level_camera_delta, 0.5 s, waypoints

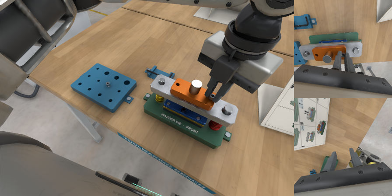R 365 187 49, 0 100 1, 8 1 -100, 41. L 153 260 198, 0 100 0, 66 0 -75, 11. Base. Head 20 54. Camera 404, 0 81 58, 100 0 0

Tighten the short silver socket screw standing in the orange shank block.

R500500500 L500501500500575500490 B500500500
